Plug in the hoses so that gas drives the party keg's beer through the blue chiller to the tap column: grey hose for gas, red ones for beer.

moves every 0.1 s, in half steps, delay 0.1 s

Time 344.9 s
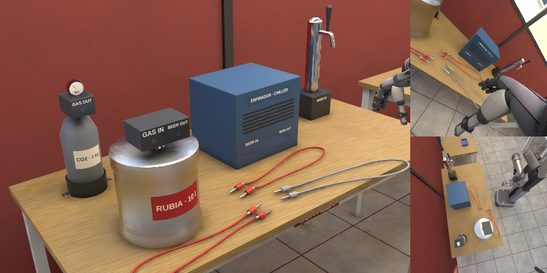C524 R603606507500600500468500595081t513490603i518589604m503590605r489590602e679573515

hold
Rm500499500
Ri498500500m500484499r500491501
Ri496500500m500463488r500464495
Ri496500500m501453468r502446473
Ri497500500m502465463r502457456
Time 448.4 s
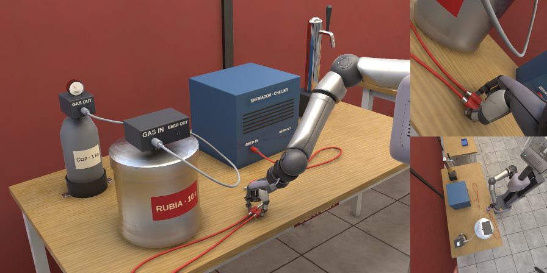C524 R525685529490599490431500572020t512517604i513559605m505538553r491536547e590592553

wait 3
R506500504
R511500509
R523498519
R532498528
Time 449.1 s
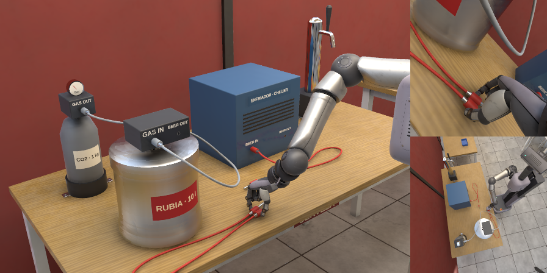C524 R526685529490599490431500572020t512517604i513559605m505538553r491536547e590592553

R544498539
R553500543
R561500550
R565498554500502498500e551486547
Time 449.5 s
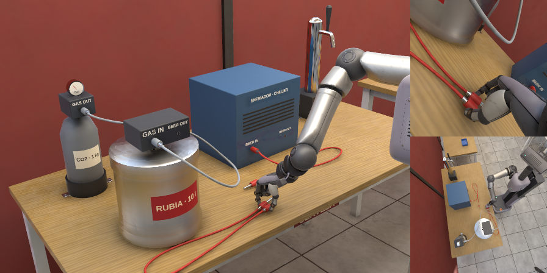C524 R534685536490599490431500572020t512517604i513559605m505538553r491536547e595590559

R572498561
R578498565
R582500569502500498500
R584500569
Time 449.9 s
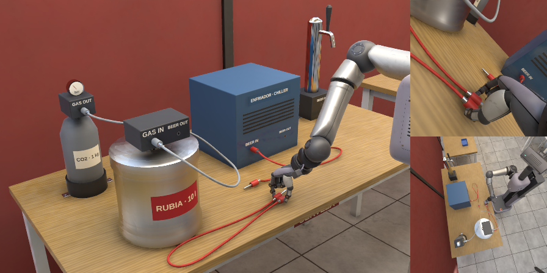C524 R547685547490599490432500573020t512517604i513559605m505538553r491536547e605587567

R586498572
R586498570
R586498570e592486536
R586500568502500498500
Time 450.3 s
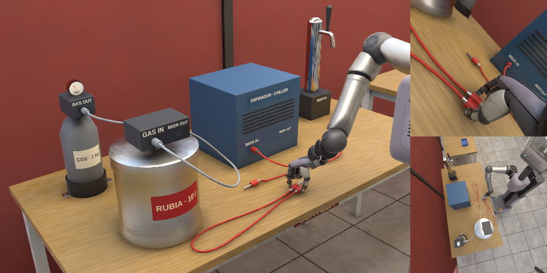C524 R562685560491599491431500573020t512517604i513559605m505538553r491536547e618583574

R588500568502498498500
R588500568
R588498568502496498500
R588498566
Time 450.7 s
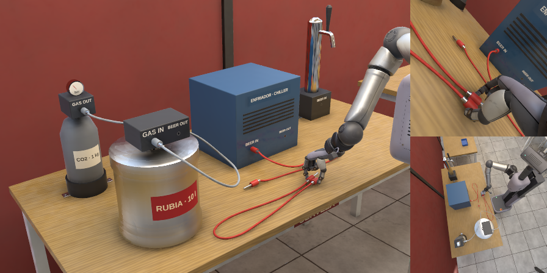C524 R577685573491599492431500572020t512517604i513559605m505538553r491536547e634581579

R588498566502496498500
R588500566e596494496
R588500566502496498500e595496490
R588498566e589498486
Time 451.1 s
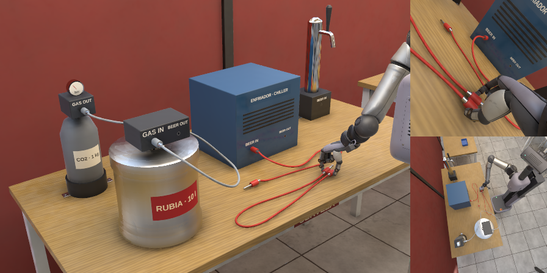C524 R593685585492599493429500571020t512517604i513559605m505538553r491536547e651579580

R580498559502498496500e577498483
R569498553e563500484
R552500537502498498500
R534498526
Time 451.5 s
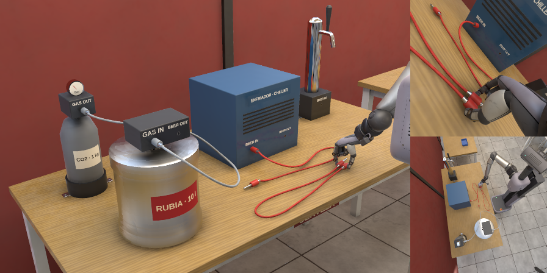C524 R607685595494600493428500570020t512517604i513559605m505538553r491536547e665578577

R517498513
hold
hold
hold
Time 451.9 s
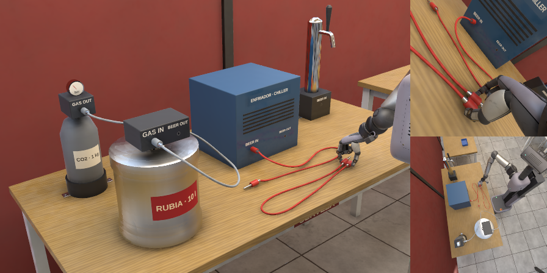C524 R610685598494600494428500569020t512517604i512559605m505538553r491536547e670579576

Rt502514498
R500500498
hold
Rt501514497
hold
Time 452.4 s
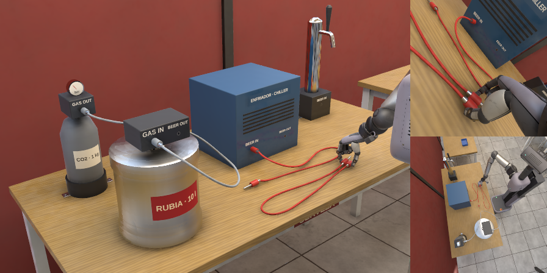C524 R610685598494600494428500569020t513517605i512559605m505538553r491536547e670579576

hold
hold
Rt500513497
hold
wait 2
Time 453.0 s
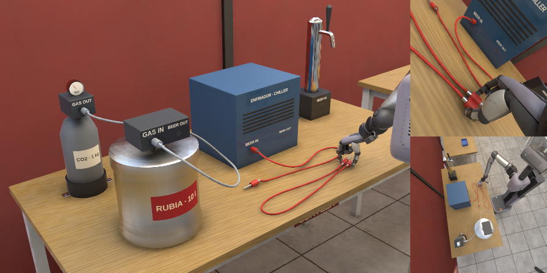C524 R610685598494600494428500569020t513517604i512559605m505538553r491536547e670579576

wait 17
Rt500511498i501489497
Rt500504499i501496499
Rt500499500i500501500
Rt500498500i500502500
Rt500498500i500502500
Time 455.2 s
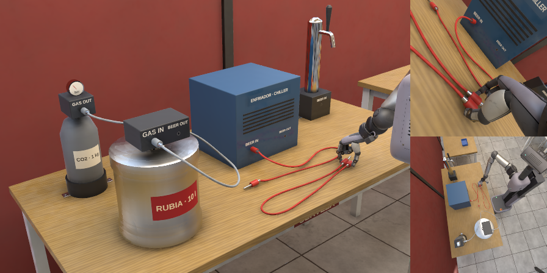C524 R610685598494600494428500569021t513516604i512560605m505538553r491536547e670579576

hold
Rt500499500i500501500
Ri500502500m500500501r500499501
R498496500t500501500i500501500m500499505r500499504
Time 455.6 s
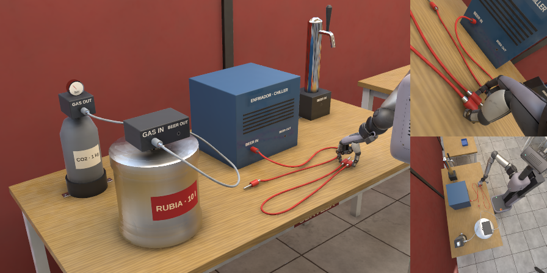C524 R610685598494600494428500569024t513514604i512562605m505538553r491536547e670579576

R498488500r500499504
R500478500m500500505r500499505
R500462498498508500500t500501500m500500505r500499504
R500448498496520502500r500499504
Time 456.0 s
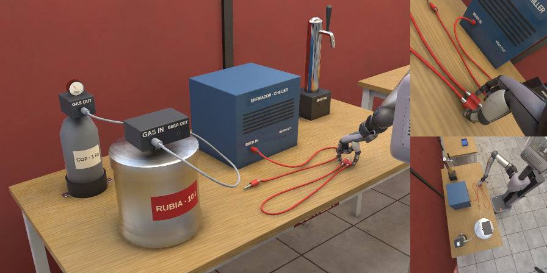C524 R610683598494600494428500569023t513515604i512564605m505537558r491535551e670577575

R498442498496540506500m500499503
R498446498493558510500m500500501
R498460496493572514500m500500501
R498476494493578516500
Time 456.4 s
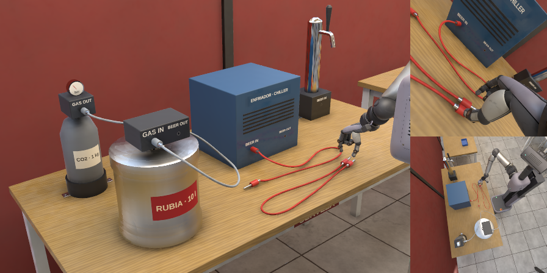C524 R610674598489599493443500582023t513515604i512564605m505537562r491534555e669569573

R497490492495582516500
R495498492497582516500
R493502490499582516500
R493502490501582516500
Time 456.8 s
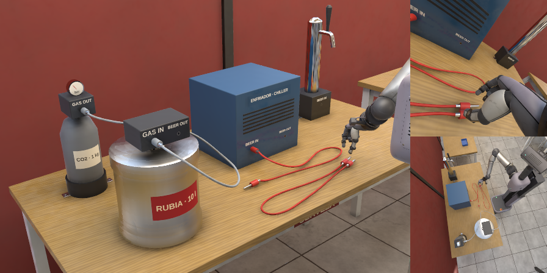C524 R609671597478598496483500598023t513515604i512564605m505537562r491534555e668570574

R491502487503582516500
R491502487505580514500
R491504487507580514500
R491504489509582515500e439540516
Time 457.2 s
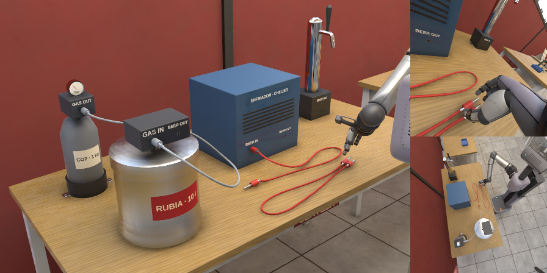C524 R608672596470595512538500592023t513515604i512564605m505537562r491534555e661576578

R489504487511582513500e437542514
R489502487513582511500
R487502487515582509500
R487502487516582507500
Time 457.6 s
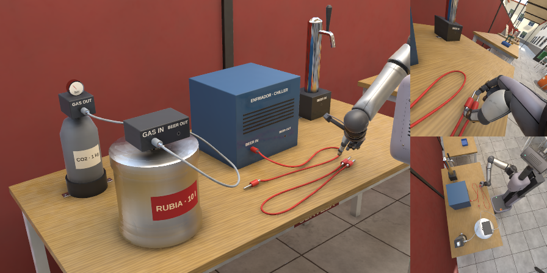C524 R606673595472591530574500568023t513515604i512564605m505537562r491534555e650583580

R485504487516582505500
R485504489516580505500
R485504489518580503500
R485502489518582501500
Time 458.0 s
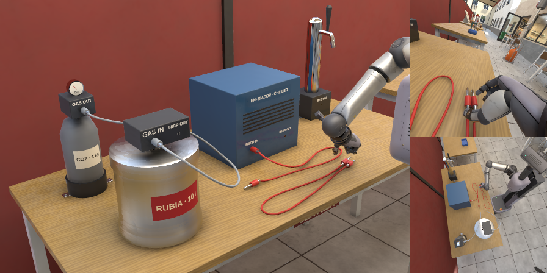C524 R604673593491586550598500518023t513515604i512564605m505537562r491534555e638589580

R485502489516582497500e433520486
R485502491516582495500e427510481
R484502493516578493500e431510480
R484502495514574493500e441512478
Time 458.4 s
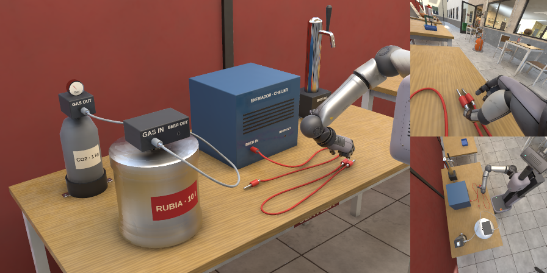C524 R603674592519580556595500468023t513515604i512564605m505537562r491534555e627594578

R486502495510560495500
R490500497506542496500
R496500498504524498500
R498498498502510498500
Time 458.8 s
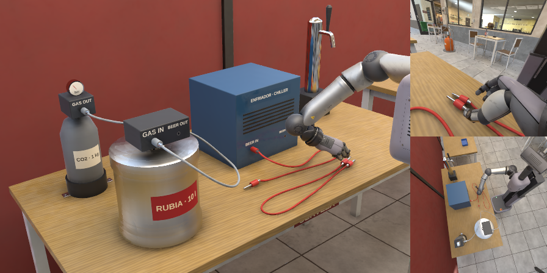C524 R601674592543575550576500435023t513515604i512564605m505537562r491534555e619597575

hold
hold
hold
R499512508
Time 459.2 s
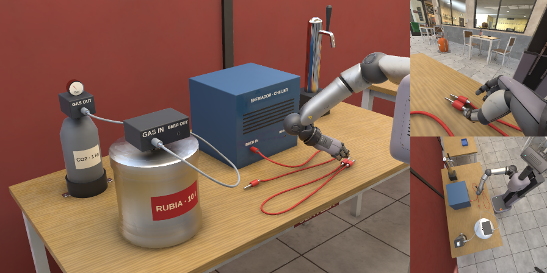C524 R601674591546574548573500431023t513515604i512564605m505537562r491534555e618597575

R497528518500498500500
R496540524
R497542520
R499536514502498500500
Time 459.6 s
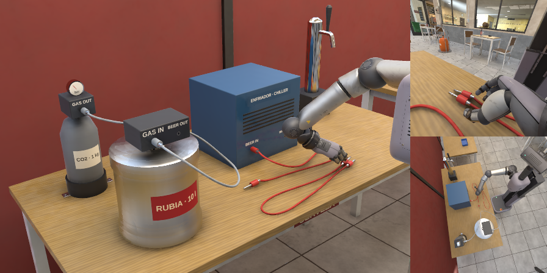C524 R601679595546574549573500432023t513515604i512564605m505537562r491534555e616601573

R502530506
R504524500
R508516497
R515508491
